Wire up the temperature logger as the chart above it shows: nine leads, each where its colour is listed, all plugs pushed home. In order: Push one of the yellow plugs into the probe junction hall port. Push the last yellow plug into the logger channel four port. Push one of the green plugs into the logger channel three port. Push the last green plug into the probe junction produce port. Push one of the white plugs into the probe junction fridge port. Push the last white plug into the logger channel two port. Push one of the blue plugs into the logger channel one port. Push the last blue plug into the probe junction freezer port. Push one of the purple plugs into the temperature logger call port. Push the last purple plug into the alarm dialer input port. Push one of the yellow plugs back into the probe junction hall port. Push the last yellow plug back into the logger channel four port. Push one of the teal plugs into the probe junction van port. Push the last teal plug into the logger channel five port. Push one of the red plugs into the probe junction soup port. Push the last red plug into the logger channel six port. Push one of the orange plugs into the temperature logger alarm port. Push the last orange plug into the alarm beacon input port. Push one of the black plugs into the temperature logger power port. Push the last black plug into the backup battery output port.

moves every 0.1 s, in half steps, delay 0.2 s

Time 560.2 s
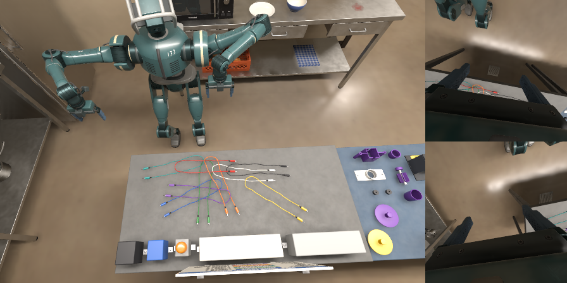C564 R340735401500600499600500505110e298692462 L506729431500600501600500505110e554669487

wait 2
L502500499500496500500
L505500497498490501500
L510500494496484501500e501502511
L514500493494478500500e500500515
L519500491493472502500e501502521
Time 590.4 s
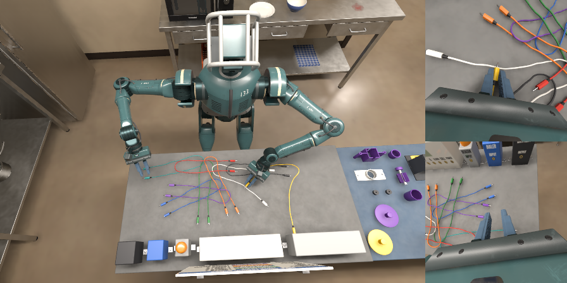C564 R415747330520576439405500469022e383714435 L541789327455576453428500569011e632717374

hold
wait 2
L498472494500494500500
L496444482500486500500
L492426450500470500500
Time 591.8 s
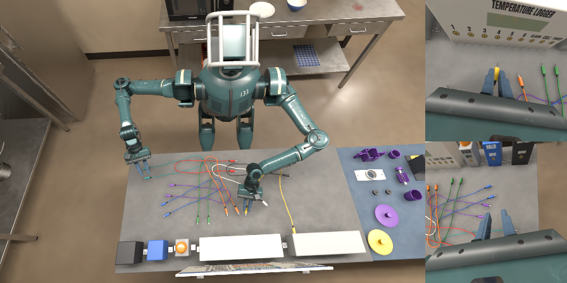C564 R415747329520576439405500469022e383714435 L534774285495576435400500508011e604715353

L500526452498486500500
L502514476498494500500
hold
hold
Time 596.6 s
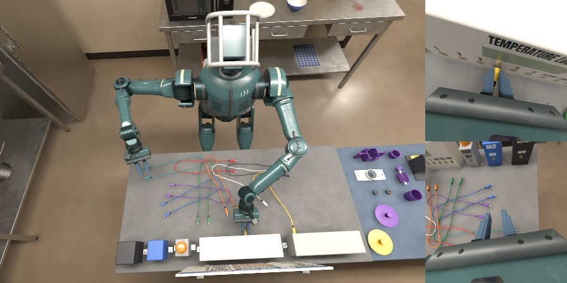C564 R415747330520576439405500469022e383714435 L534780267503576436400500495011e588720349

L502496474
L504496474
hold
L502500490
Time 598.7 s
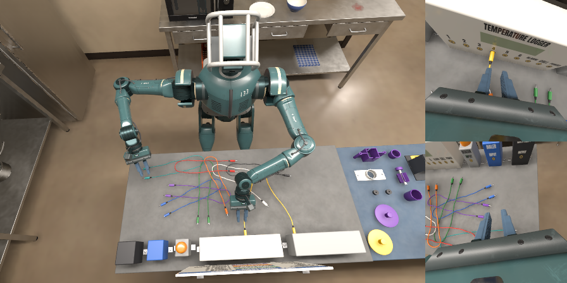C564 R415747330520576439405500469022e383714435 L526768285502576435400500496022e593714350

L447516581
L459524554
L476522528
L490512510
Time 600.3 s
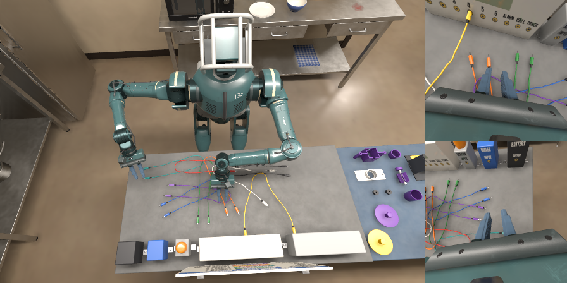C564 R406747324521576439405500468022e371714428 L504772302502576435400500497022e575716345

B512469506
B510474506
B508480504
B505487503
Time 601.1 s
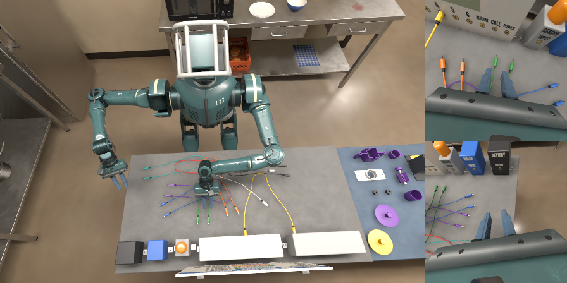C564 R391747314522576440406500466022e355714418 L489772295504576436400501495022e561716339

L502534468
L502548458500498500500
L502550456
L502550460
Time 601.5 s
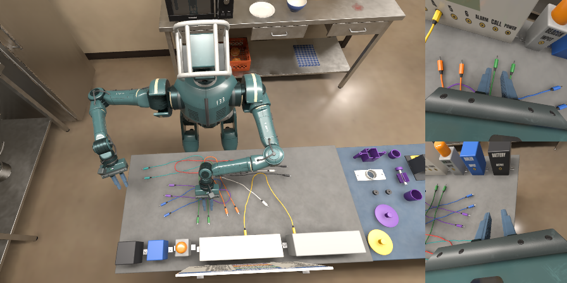C564 R391747314522576439406500466022e355714418 L489775292504576436400501495022e560718340

L502544468
L501534478
L501524486
L500512494
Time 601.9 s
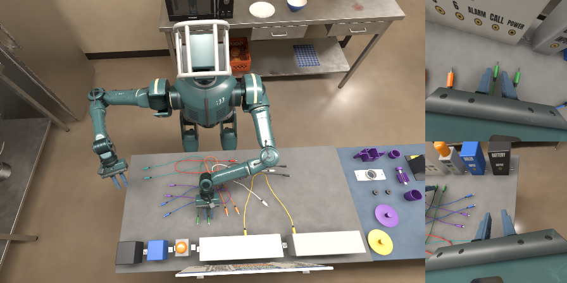C564 R391747314522576439406500466022e355714418 L490786283504576436400500494022e557724340

hold
hold
L500500498500500500478
hold
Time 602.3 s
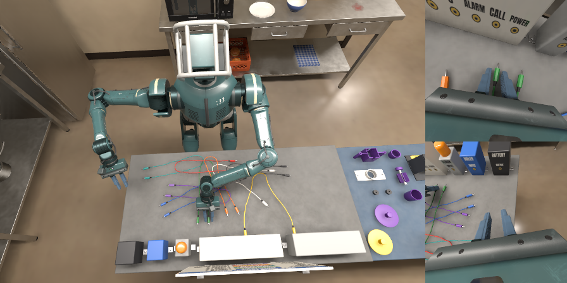C564 R391747314522576439406500466022e355714418 L490789282504576436400500494022e556725341

hold
hold
hold
hold
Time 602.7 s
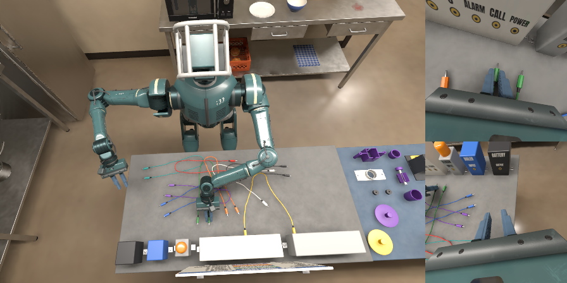C564 R391747314522576439406500466022e355714418 L490789282504576436400500494011e556725341

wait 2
L502472502496502500500
L504436504492504500500
L512398509488506499500e534442494
L521376513486510499500
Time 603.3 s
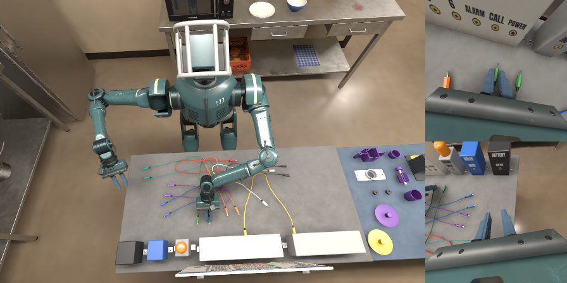C564 R391747314522576439406500466022e355714418 L490782282503574433400500496011e559722340

L529362519482514499500
L537358524480516501500
Re500500500 L541358526480516501500e577428526
L543358528482518501500e574426534
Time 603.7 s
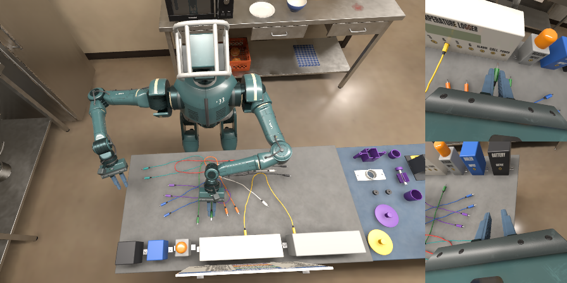C564 R391747314522576439406500465022e355714418 L496755286496566425400500505011e571708341

L545356528482518501500e574434542
L545360530482516501500e576438550
L545360528482516503500
L543360528484516503500
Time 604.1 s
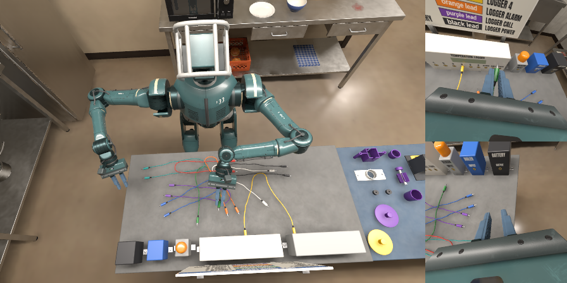C564 R391747314522576439406500465022e355713418 L505725292486555418401500517011e587693350

L541356528484514503500
L539356526484514503500e545456558
L537356524486514503500e541458558
L537356524486512505500e531462554
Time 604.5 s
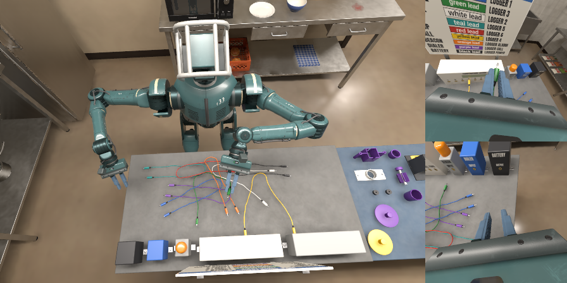C564 R391747314522576439406500466022e355714418 L514695297476545414404501528011e599684362

L533358524488510505500
L529356519488510503500
L527364517490508504500
L523378515490508504500
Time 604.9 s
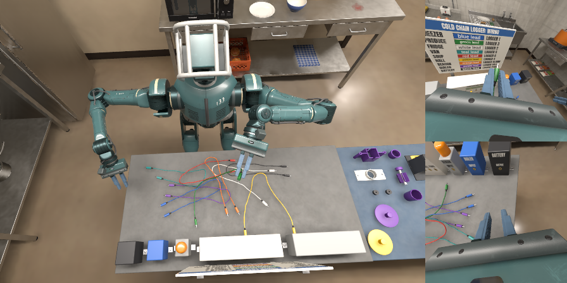C564 R391747314522576439406500466022e355714418 L521665302467537413406500535011e604677371

L519390513492506504500
L515402511494504504500e488468507
L512414509494504502500e486466507
L510424506494502502500
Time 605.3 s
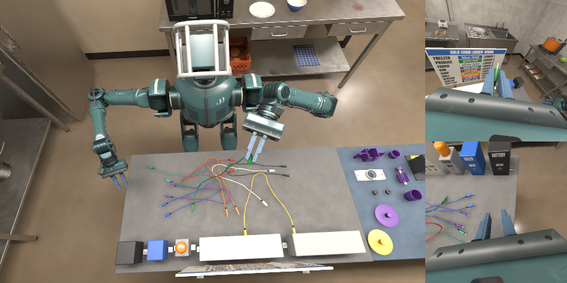C564 R391747314522576439406500466022e355714418 L525641305462531413408500540011e602670373

L508432504496502502500
L508436504496502502500
L506438504496502502500
L506440504496502502500
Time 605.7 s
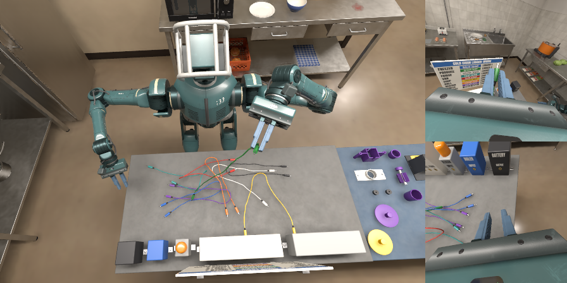C564 R391747314522576439406500466022e355714418 L527626306460528413409500542011e598664373

L506440504
L506438504496500502500
L504436504496500502500
L504432502496502502500
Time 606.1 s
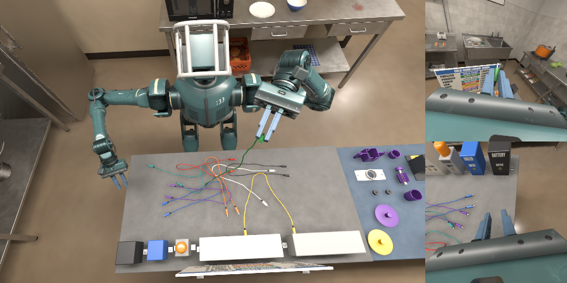C564 R391747314522576439406500466022e355714418 L528613307459526412409500543011e593659373

L504424502
L504418502496500502500
L502416502496500502500
L500426500496500502500
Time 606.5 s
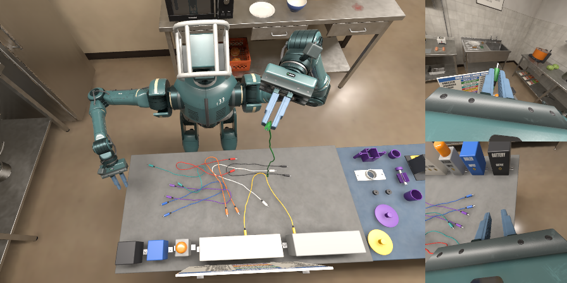C564 R391747314522576439406500466022e355714418 L529598307458524413410500544011e584650374

L500454500
hold
hold
hold
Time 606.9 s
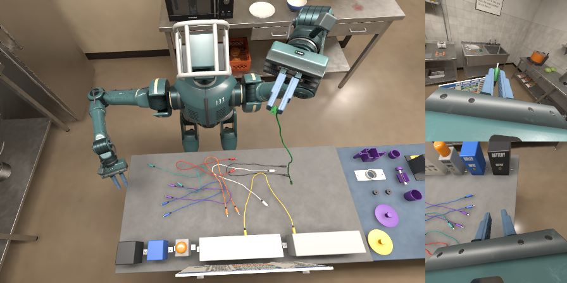C564 R391747314522576439406500466022e355714418 L529588308458522412410501544011e576644375

hold
hold
L500532500
L502570498
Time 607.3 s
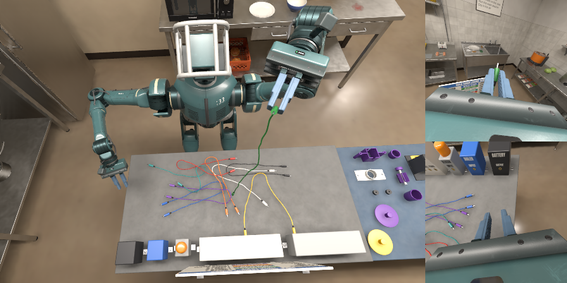C564 R391747314522576439406500466022e355714418 L529588307458522412410500544011e576644375

L506608494502498500500
L504632492506498498500e582572498
L502646490508496496500
L505648488508494496500
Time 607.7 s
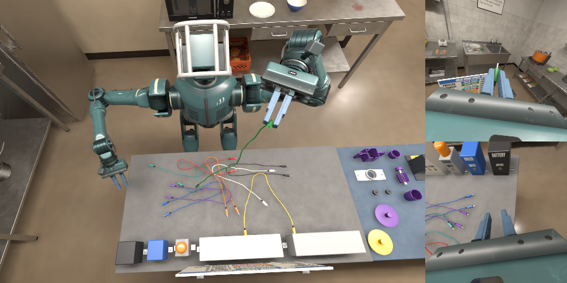C564 R391747314522576439406500466022e355714418 L529608306459522412409500542011e592657373

L507650484510494496500
L507650482512492495500
L507648480514490493500
L509648478516488495500e530546509
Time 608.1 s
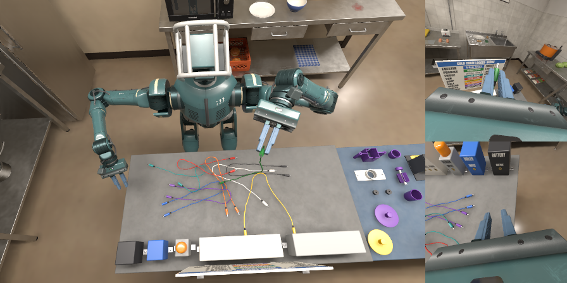C564 R391747314522576439406500466022e355714418 L531639304464529411407500537011e604672375

L513648475518488495500e524544507
L513646475518486495500e516540501
L513648475518486493500e508538494
L513648477520484495500e508538492
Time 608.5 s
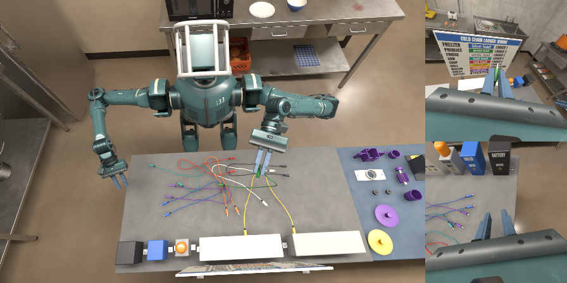C564 R391747314522576439406500466022e355714418 L533670299474541413404500529011e609681376

L515646477520484495500e501536486
L515646475520484495500e499538482
L513646475520484497500e497540480
L513648477520484497500e491542476
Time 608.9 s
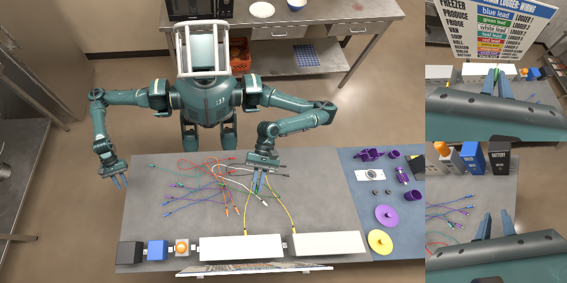C564 R391747314522576439406500466022e355714418 L536701294485553417402500518011e610689373

L515648477520484497500e489540475
L513644477520486499500
L513644477520486501500
L513646475518486499500
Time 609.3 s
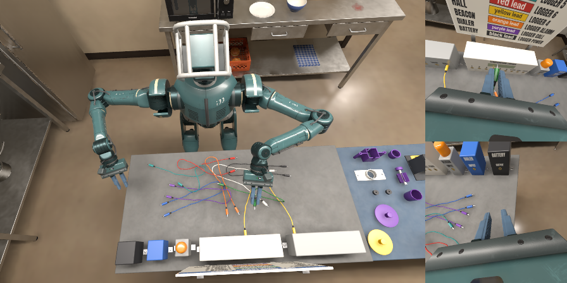C564 R391747314522576439406500466022e355714418 L539732289495565424400500507011e608698368

L512644469516488499500e475552471
L510640464514490501500e471548471
L508620458510492500500e467544470
L506596456506494500500e469540474
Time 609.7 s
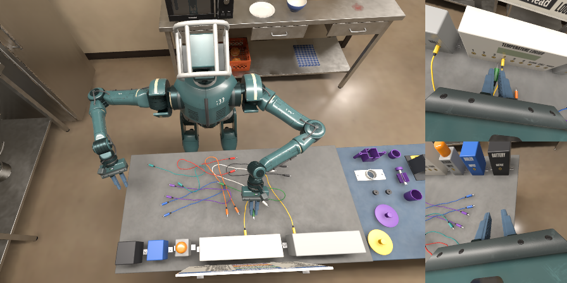C564 R391747314522576439406500466022e355713418 L542763283502574433400500498011e602709362

L504562458e473526479
L504536464
L501512478
hold
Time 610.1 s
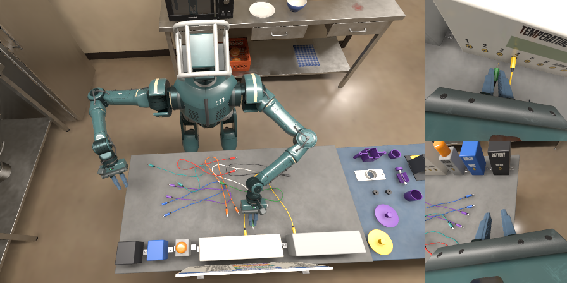C564 R391747314522576439406500466022e355714418 L543778275504576435400500495011e597716357

hold
hold
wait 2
L500502492
L501502484
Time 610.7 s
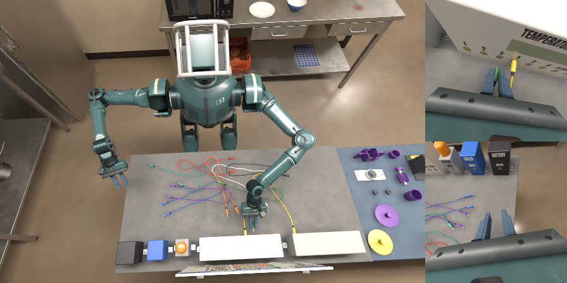C564 R391747314522576439406500466022e355714418 L543779274503576435400500495011e596716357

L499502482
L499500484
L501500486
L501500486
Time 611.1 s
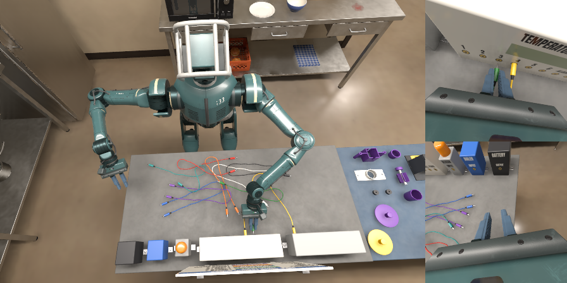C564 R391747314522576439406500466022e355714418 L543779271503576435400500495011e594716355

L501500484
L503498480500498500500
L503496474
L503492474
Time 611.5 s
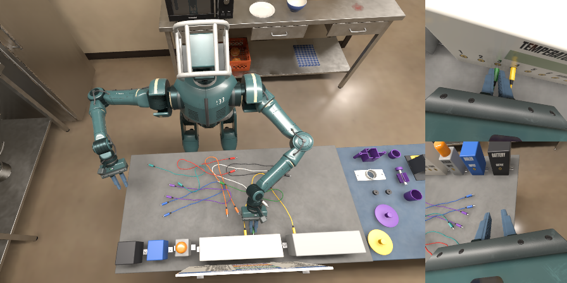C564 R391747314522576439406500466022e355714418 L543779268503576435400500495011e593716354

L503492474
L503494482
L502496492
L502498500
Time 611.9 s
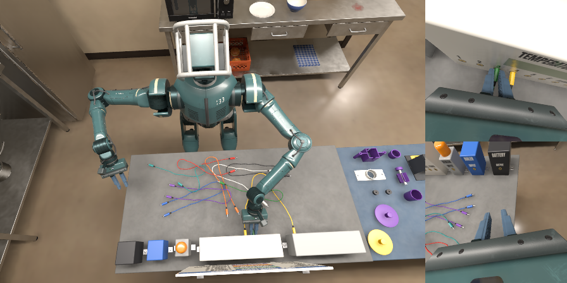C564 R391747314522576439406500466022e355714418 L543779266503578437400500495011e591716353

L502498502
hold
hold
L500498502500500500511
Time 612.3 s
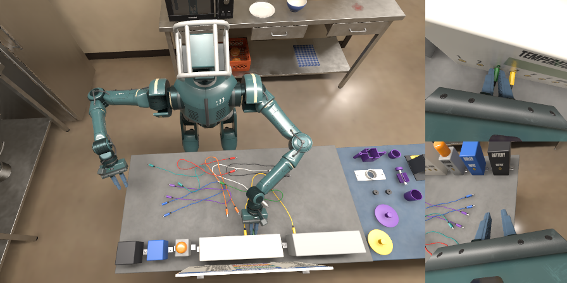C564 R391747314522576439406500466022e355714418 L543779266503576435400500495011e592717354

hold
hold
hold
L500498502500502500500
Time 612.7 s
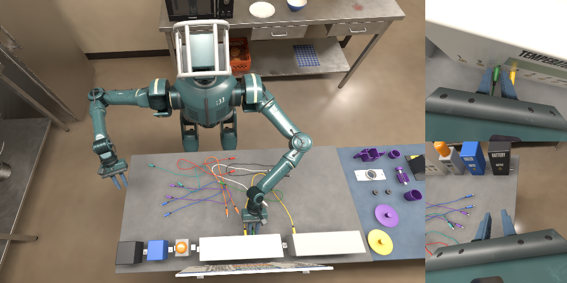C564 R391747314522576439406500466022e355714418 L543779267503576435400500495022e592717354

L497480518500512500500
L494460540498528500500e543470530
L485456561498546500500e556464545
L476464577500560500500e559466555
L472476583500566500500
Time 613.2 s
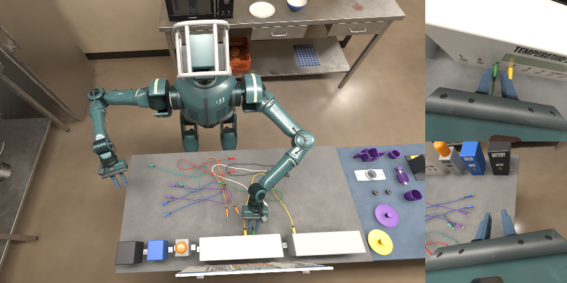C564 R391747314522576439406500466022e355714418 L542774272495576435400500509022e600712360

L470486581500568500500
L468496579500568500500
L468502575498568500500
L468506573498568500500
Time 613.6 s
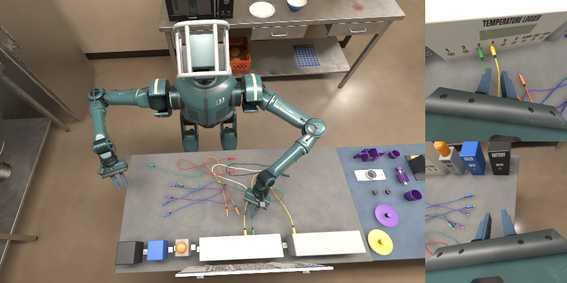C564 R391747314522576439406500466022e355714418 L536769289466576445415500553022e609707370

L468508573500568500500
L468510573500568500500
L468512571500570498500
L467516568500570498500
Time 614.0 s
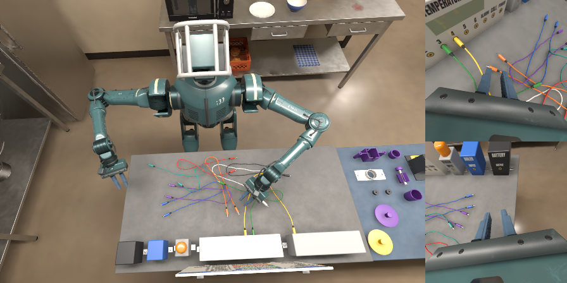C564 R391747314522576439406500466022e355714418 L530771304444576468450500587022e612708374

L467516566500568500500e487514481
L469518563498564500500
L471518555498558500500
L474518539500546500500
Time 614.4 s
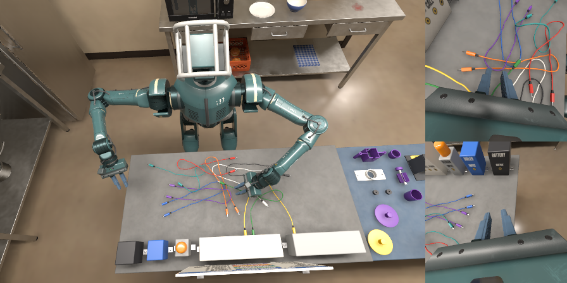C564 R391747314522576439406500466022e355714418 L523774319436576498497500600022e609712371

L483516523500532500500
L489510511500516500500
hold
hold
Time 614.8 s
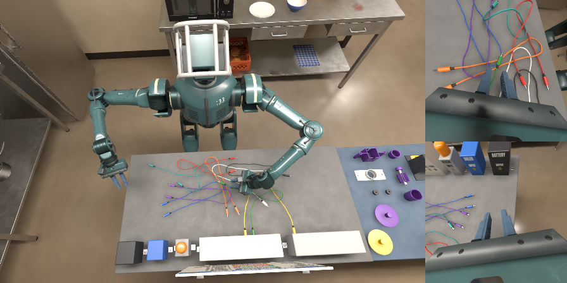C564 R391747314522576439406500466022e355714418 L518777326438576517527500596022e605715366

hold
hold
hold
L502500498
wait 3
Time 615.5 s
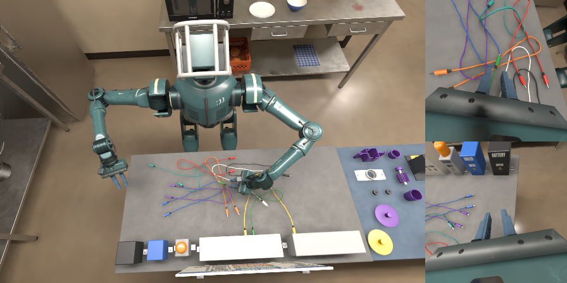C564 R391747314522576439406500466022e355714418 L518777326438576518527500596022e605715366

L482502507502506504494
L463508514504512510500
L453520518503514512500
L457530518504510510500
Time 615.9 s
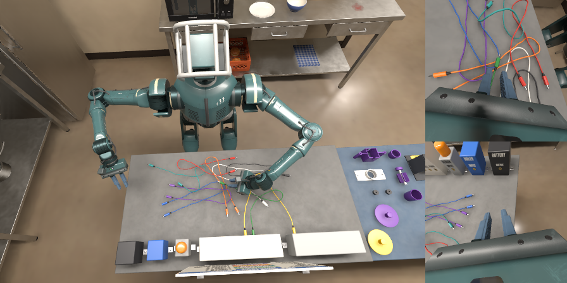C564 R391747314522576439406500466022e355714418 L515778328436574521531500595016e604716365

L467536512502508508500
L482538507
L492532502
L496522502
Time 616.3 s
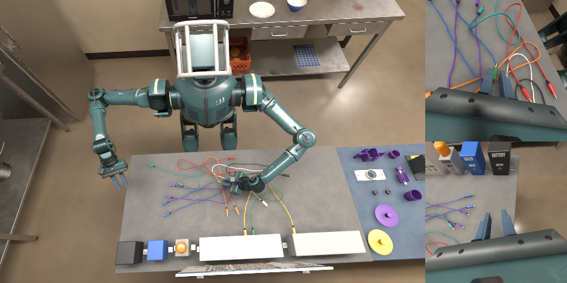C564 R391747314522576439406500466022e355714418 L508785330433570526537500593016e599722362

L498510500
hold
L500502500
L500502500502500500492
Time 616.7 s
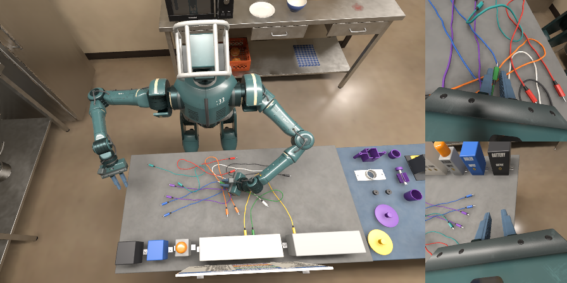C564 R391747314522576439406500466022e355714418 L507788331433570526537500593016e599724362

L500500500502500500492
L500500500500500500494
L500500500500500500494
L500500500500500500495
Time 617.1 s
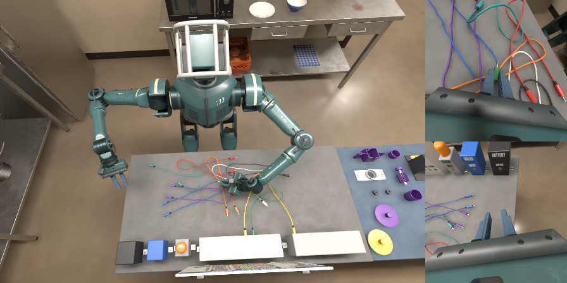C564 R391747314522576439406500466022e355714418 L507788331433569527537500593011e598724361

hold
hold
hold
L514476497500486500500e521476513
